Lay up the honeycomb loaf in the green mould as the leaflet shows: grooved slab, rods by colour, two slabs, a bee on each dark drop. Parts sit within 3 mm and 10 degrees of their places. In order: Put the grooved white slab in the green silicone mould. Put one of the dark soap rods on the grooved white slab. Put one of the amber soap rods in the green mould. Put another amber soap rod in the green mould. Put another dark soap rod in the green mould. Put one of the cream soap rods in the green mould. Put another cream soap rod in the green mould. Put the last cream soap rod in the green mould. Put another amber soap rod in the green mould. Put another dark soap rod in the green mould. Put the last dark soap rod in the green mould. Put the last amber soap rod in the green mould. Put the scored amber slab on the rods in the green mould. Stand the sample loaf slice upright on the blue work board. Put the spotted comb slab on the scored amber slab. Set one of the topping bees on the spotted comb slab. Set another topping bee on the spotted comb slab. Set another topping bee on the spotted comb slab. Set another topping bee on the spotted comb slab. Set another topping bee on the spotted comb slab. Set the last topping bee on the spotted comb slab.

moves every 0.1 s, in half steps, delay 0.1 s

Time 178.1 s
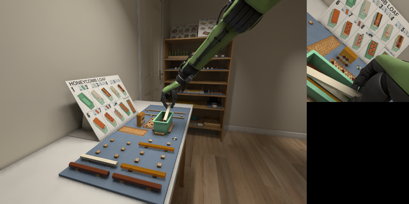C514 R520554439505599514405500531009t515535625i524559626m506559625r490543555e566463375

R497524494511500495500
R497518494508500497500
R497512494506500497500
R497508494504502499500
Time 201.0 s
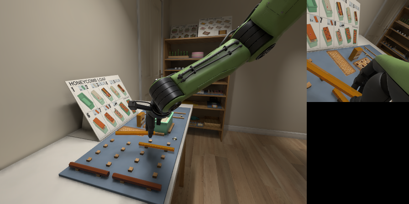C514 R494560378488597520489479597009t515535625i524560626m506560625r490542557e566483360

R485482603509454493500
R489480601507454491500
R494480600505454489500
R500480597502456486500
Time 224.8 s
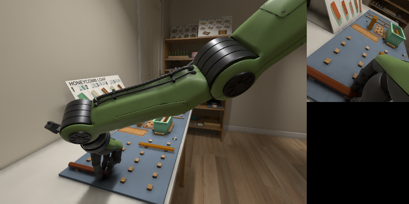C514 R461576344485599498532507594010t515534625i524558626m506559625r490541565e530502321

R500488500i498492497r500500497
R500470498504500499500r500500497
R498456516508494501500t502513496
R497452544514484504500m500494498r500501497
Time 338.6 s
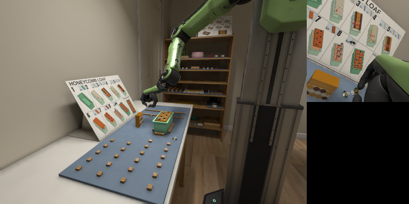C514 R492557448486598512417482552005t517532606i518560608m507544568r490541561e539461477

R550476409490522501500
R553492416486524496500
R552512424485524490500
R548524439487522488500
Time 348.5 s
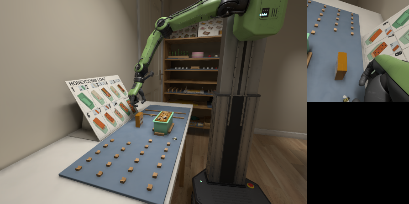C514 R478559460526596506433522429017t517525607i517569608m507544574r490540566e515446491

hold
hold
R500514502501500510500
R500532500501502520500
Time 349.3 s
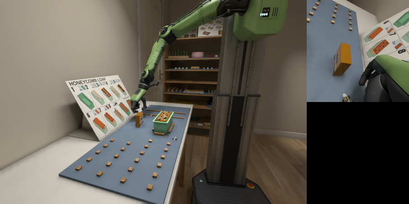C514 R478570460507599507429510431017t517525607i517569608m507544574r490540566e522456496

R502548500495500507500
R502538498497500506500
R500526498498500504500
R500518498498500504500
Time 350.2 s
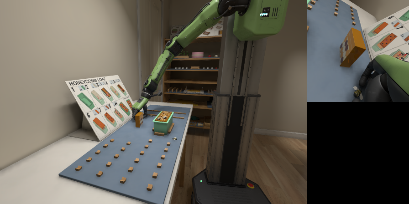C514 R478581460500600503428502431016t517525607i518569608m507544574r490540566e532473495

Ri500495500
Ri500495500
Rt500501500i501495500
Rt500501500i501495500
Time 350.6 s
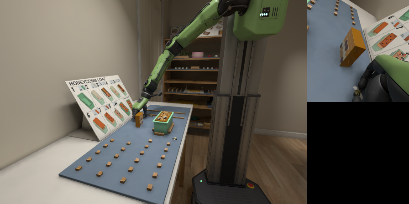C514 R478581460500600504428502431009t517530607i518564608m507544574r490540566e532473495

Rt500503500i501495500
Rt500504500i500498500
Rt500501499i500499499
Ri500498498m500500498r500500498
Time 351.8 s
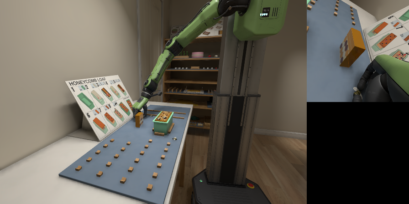C514 R478580460501600504428503431005t517532606i518560608m507544569r490541561e531472496

R503454510520522502500
R514454504523528507500
R527452493521528513500
R539450477516526516500
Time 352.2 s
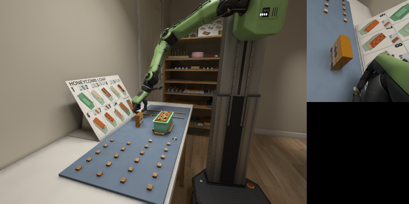C514 R479570462501599516419510442005t517532606i518560608m507544569r490540561e523457497

R547450462510524519500
R552452440500522518500
R554456424492518513500
R555466416487516508500
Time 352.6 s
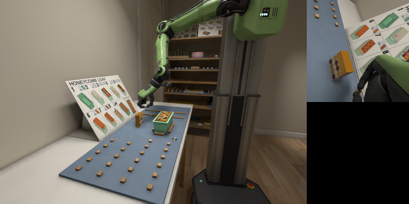C514 R488560454492597523409503458005t517532606i518560608m507544569r490540561e518450493

R555478414483516504500
R555492418480516498500
R552504426479516493500
R543514443483516492500
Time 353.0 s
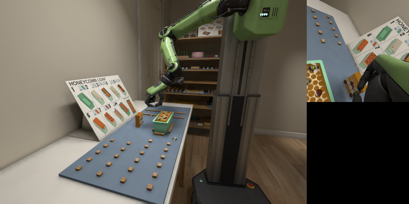C514 R500555436492599512405496470005t517532606i518560608m507544569r490540561e522460494

R533518462489512493500
R519512480493506495500
hold
hold
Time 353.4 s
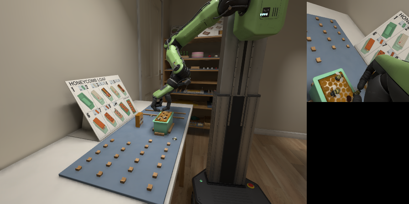C514 R507557426498600504402499479005t517532606i518560608m507544569r490540561e530472494

R500500500500500500500
R500500500
R498504502506502503500
R496506501512502503500
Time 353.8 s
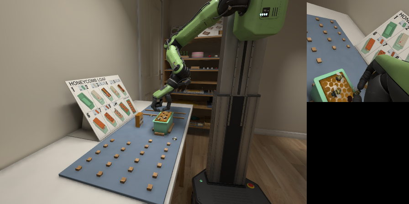C514 R507558426498600503402499479005t517532606i518560608m507544569r490540561e530472494

R498508500514502504500
R500508500514504502500
R500508502514504502500
R502508500512502500500
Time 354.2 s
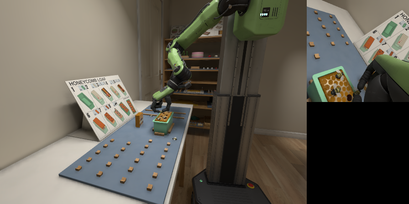C514 R507559427496599513402499481005t517532606i518560608m507544569r490540561e533477492

R502512498510502499500
R504516499506502497500
R502514500
R500512500502500498500
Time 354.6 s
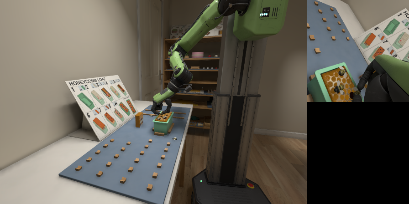C514 R507562427498598520402501483005t517532606i518560608m507544569r490540561e537483490

hold
R500502500
hold
hold
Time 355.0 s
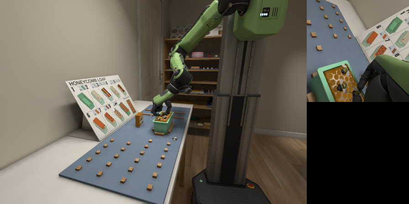C514 R507563427498598521402502482005t517532606i518560608m507544569r490540561e537484489

Ri500498499
Rt500500501i500499500
Rt500498500i500502500
Rt500497500i500503500
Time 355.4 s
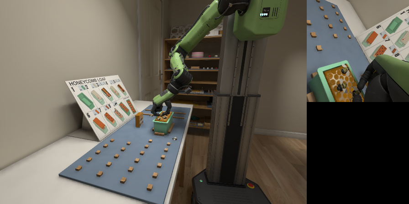C514 R507563427498598521402502482005t517532607i518560608m507544569r490541561e537484489

Rt500497500i500503500
Rt500499500i499503500m500500502r500500502
Rm500500504r500500503
Ri500501500r500500504
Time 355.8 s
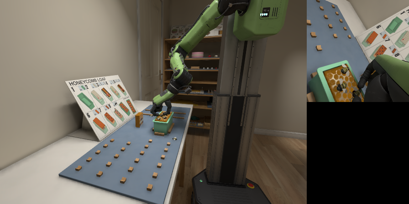C514 R507563427498598521402502482010t517529607i518563608m507544570r490540562e537484489

Rm500500503
hold
hold
R500480500500500504500t499493500i499507500
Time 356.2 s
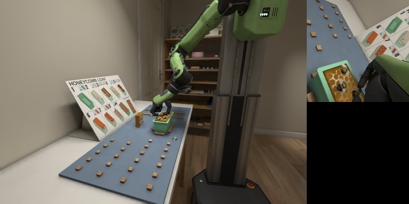C514 R507563427498598521402502482010t517529607i518565608m507544574r490540565e537484489

R498462498499496506500
R489458493495482507500
R477468487489468505500t500498500
R474478483488456500500
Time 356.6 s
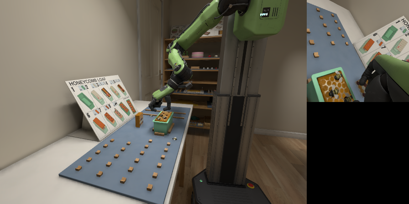C514 R505556426493598518403497474020t516522607i517571608m507544574r490540565e533478491

R474488483488448497500
R476496485491446491500
R479502487494448487500
R485504492494448483500
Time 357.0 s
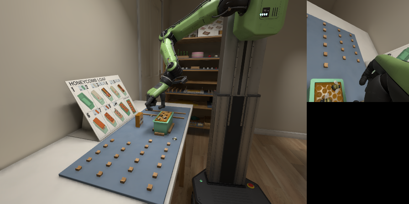C514 R500554422492599508419498441020t517522607i517571608m507544574r490540565e521461491

R488504497496448481500
R494506503497450477500
R500504512497452475500
R507500523495452473500
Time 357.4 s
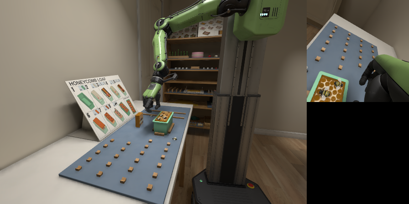C514 R498556422504600504447506415020t517522607i517571608m507544574r490540565e514449486

R516498532493454473500
R526494548491454473500
R537492561489456472500
R547496578487462474500
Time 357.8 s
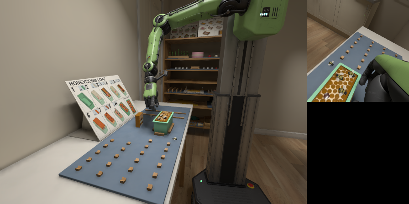C514 R502555430522597504480509402020t517522607i517571608m507544574r490540565e512444484

R553502589483468478500
R551508589482478486500
R546512582485488492500
R538512565488494497500
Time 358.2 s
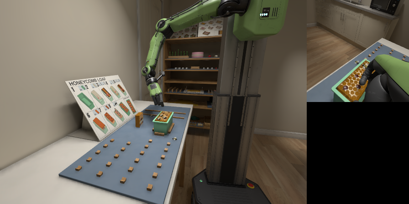C514 R513556449534594499501498400020t517522607i517571608m507544574r490540565e516447492

R528510548492498499500
R515506524496500500500
hold
hold
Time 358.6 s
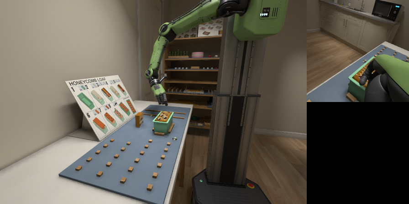C514 R517558457535593494503493400020t517522607i517571608m507544574r490540565e522451500

hold
hold
hold
B504500503
B515500510
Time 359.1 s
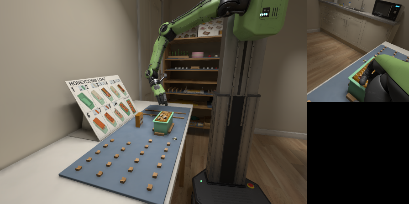C514 R517558457536593495503493400020t517522607i517571608m507544574r490540565e522451500

R500500498 B530501520
B544501530
R500500486 B554502536
B558502538
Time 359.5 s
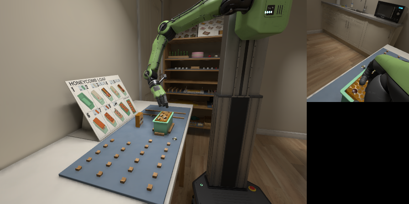C514 R517558442536593496507493401020t517522607i517571608m507544574r490540565e519451483

B556502537
B550502531
B538501524
B523501514
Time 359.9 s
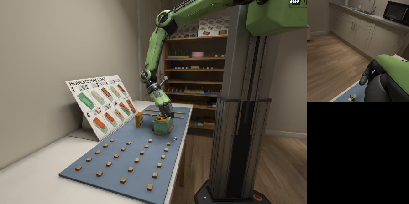C514 R519558400536593501519494402020t517522607i517571608m507544574r490540565e515451442

hold
hold
hold
R500500504
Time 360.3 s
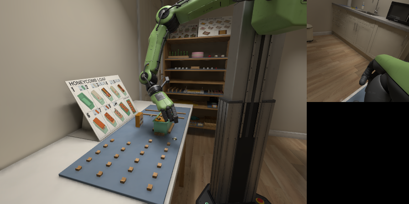C514 R519558395536593502521494402020t517522607i517571608m507544574r490540565e515451438

hold
R501500494
hold
hold
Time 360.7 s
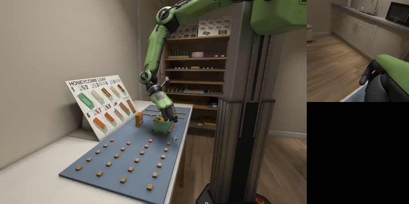C514 R519558396536593501521493402020t517522607i517571608m507544574r490540565e516451439

R507514507501502508500
R513530508504502519500
R514538504507500527500
R510538499508498533500
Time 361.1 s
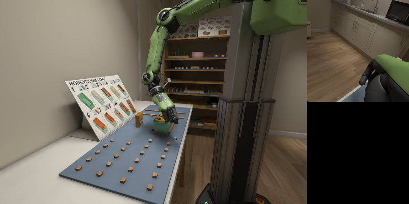C514 R520561397530595502520496402020t517522607i517571608m507544574r490540565e516451440

R506538499508498535500
R502540500504500535500
R502544502496500530500
R504548502491500523500
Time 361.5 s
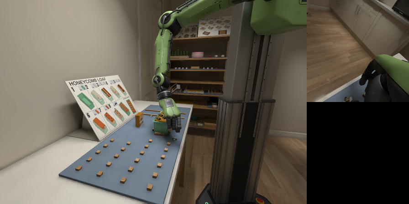C514 R520571397503600506521505402020t517522607i517571608m507544574r490540565e522457446

R506542503490500517500
R506536501493500511500
R502528500495500507500
R502520500495500505500
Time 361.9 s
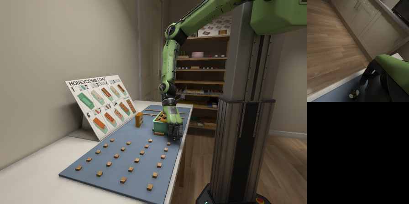C514 R521579397492600500520501402020t517522607i517571608m507544574r490540565e528465450

hold
R500502500
R500500500i500501500
hold
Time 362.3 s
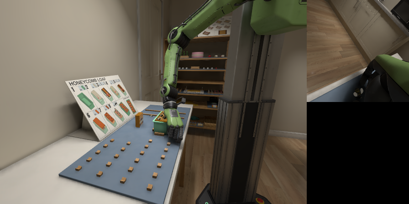C514 R521581397490599497520500402021t517522607i517572608m507544574r490540565e531468451

Rt500504500i500496500
Rt501509500i501492500
Rt500503499i500497499
Rt501504498i501496498m500500497r500500497
Rt501504498i501496498
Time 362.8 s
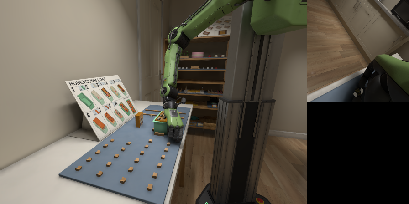C514 R521581397490599497520500402012t517528606i517566607m507544574r490540565e531468451

Rm500500497r500500497
Rt500501502i500497502m500500503r500500503
Rt500501502
Rt500499501i500500501m499500502r500500503
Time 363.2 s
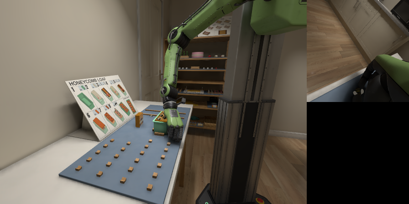C514 R521581397490599497520500402006t518531606i518562607m507544573r490540564e531468451

Rt500503498i501497498m500500498r500500499
Rm500500497r500500497
Rt500503499i500496499m500500497
Rt500503499m500500497r500500497
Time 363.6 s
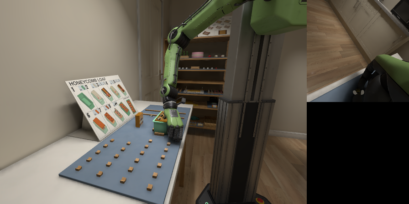C514 R521581397490599497520500402005t518532606i519561607m506544572r490540564e531468451

Rt500504499i500495499m500500497r500500497
Rt500505498i501495498m500500497
Rt500504499i500496499
Rt500501499i500499499m500500501r500500501
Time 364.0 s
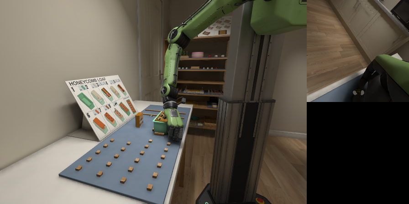C514 R521581397490599497520500402005t518532606i518561607m506544568r490540561e531468451

Rt500499500i500501500m500500502
Rt501497501i500503500
Rt500496500i499504500
Rt500494500i499506500m500500501r500500501
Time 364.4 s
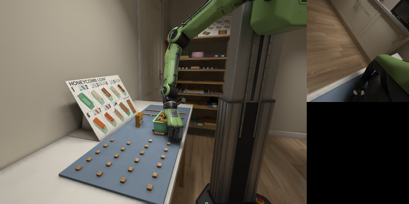C514 R521581397490599498520500402008t518530607i518563607m506544569r490541562e531468451

Rt499495500i499505500m500500503r500500503
Rm500500504r500500503
Rr500500503
Ri500501500
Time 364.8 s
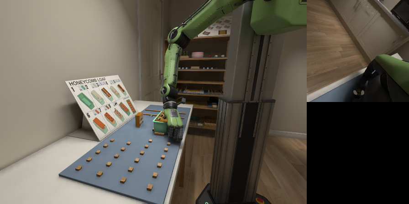C514 R521581397490599497520500402016t517525607i517568607m506544573r490540564e531468451

Rm500500501
hold
hold
hold
hold
R498500500
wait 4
R498500498
hold
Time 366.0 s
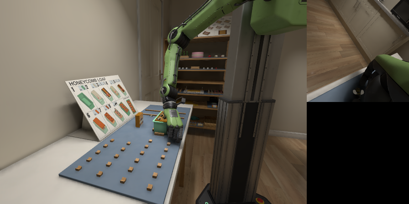C514 R521581397490599497520500402017t517525607i517569608m506544574r490540566e531468451

hold
hold
Rt501505500i501495500
R500502500500500502500
Ri500495500
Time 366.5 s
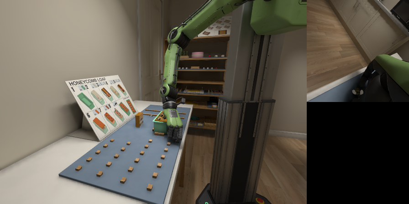C514 R520581397490599497520499402013t517527607i518567608m506544574r490540566e531469451

Rt500502500i500495501
hold
Rt500502499i501495500
Rt500503500i501495500
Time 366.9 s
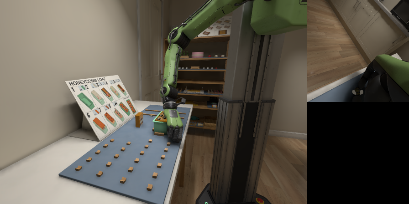C514 R520581396489599497520499402008t518530607i518563608m506544574r490540566e531469451

Rt500503500i501495500
Rt500500499i500499499
Rt500500499i500498499m500500498r500500498
Rt500502499i500497499m500500497r500500497
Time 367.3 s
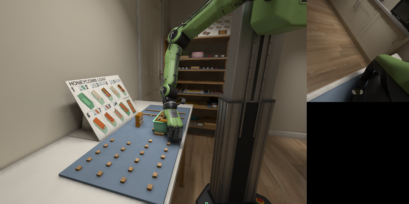C514 R520581396489599497520499402006t518531606i518561608m506544574r490540566e531469451

Rm500500497
Rm500500497r500500497
Rm500500497r500501498
hold
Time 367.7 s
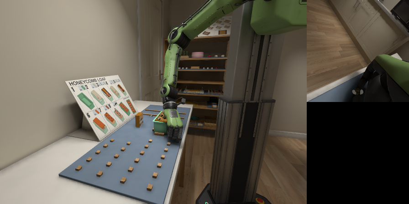C514 R520581397489599497520499402005t517532606i518561608m507544570r490541562e531469451

hold
R498482502505500495500
R499464496507502489500
R502458466510512487500
R506462436510526487500
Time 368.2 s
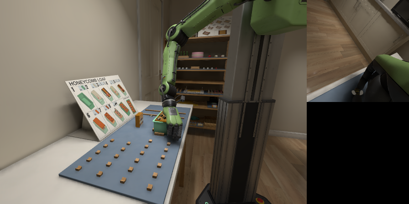C514 R520578397493600500520501402005t518532607i518560608m507544568r490541561e527464450

R508466420509540491500
R508470420511548495500
R505474430508552499500
R501478444504554500500
